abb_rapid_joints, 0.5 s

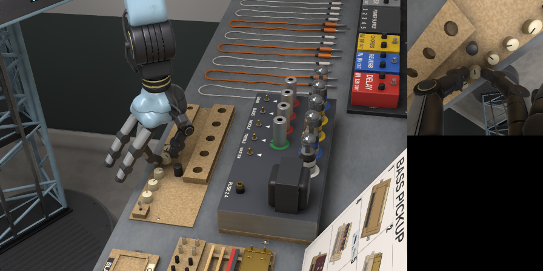R joints -35 50 -25 116 49 25 74, 617 138 26, 0 -1 -100, -21 -98 1, 16, tips 0 -21 176, 30 120 161, 0 19 178, -30 120 161. Torso joints 667. Camera 1507 -495 867, -62 52 -59, 68 73 -7
MoveAbsJ [-35.0,49.8,-25.5,115.8,48.7,25.4,74.4], vmax, fine, tool0;
g_MoveTo 16.2;
Set_thumb [0.0,-20.8,176.0];
Set_index [30.3,120.4,160.6];
Set_middle [0.0,18.6,177.8];
Set_ring [-30.3,120.2,160.6];
Set_torso [666.7];

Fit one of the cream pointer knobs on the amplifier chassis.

MoveAbsJ [-41.9,48.7,-28.5,106.5,38.5,34.6,74.4], vmax, fine, tool0;
g_MoveTo 0.5;
Set_thumb [0.0,-11.8,173.0];
Set_index [30.3,105.3,171.0];
Set_middle [0.0,6.6,173.8];
Set_ring [-30.3,105.2,170.9];
